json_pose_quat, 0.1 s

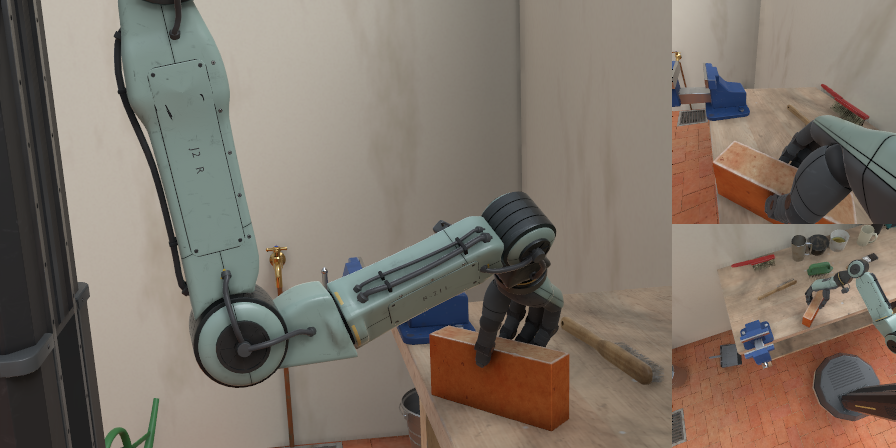R 464 219 89, -27 27 -93, 72 69 -1, 42, tips 20 25 149, 27 86 150, 5 86 150, -16 85 145. Camera 179 -875 524, 6 97 -21, 100 -8 -6
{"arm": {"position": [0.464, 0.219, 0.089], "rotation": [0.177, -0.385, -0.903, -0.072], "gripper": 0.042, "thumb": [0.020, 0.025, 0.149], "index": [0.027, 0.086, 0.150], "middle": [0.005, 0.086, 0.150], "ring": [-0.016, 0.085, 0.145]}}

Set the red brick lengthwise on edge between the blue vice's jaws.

{"arm": {"position": [0.465, 0.223, 0.121], "rotation": [0.174, -0.404, -0.895, -0.079], "gripper": 0.027, "thumb": [0.023, 0.061, 0.138], "index": [0.026, 0.067, 0.145], "middle": [0.005, 0.075, 0.147], "ring": [-0.016, 0.081, 0.145]}}
